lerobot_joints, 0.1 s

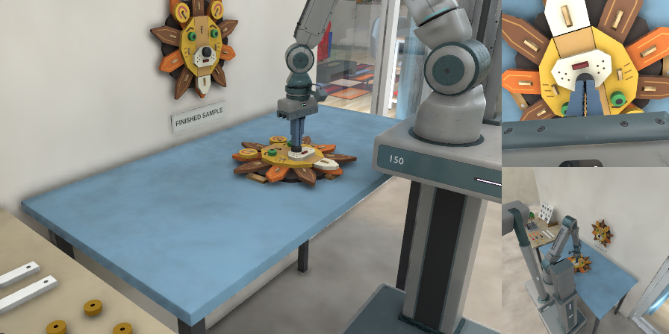R joints 91 30 18 132 -26 21 -130, 152 -357 893, 0 0 -100, 98 -19 0, 3. Torso joints 570. Base. Camera 1110 276 1302, -71 -59 -39, -64 77 -1
{"j1.pos": 91.2, "j2.pos": 30.1, "j3.pos": 18.1, "j4.pos": 131.8, "j5.pos": -25.9, "j6.pos": 21.4, "j7.pos": -130.1, "grip.pos": 3, "t1.pos": 569.5, "forward.pos": 0.0, "left.pos": 0.0, "turn_left.pos": 0.0}

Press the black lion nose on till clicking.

{"j1.pos": 91.5, "j2.pos": 29.9, "j3.pos": 18.3, "j4.pos": 131.6, "j5.pos": -25.7, "j6.pos": 21.8, "j7.pos": -130.3, "grip.pos": 35, "t1.pos": 569.8, "forward.pos": 0.1, "left.pos": 0.0, "turn_left.pos": 0.0}
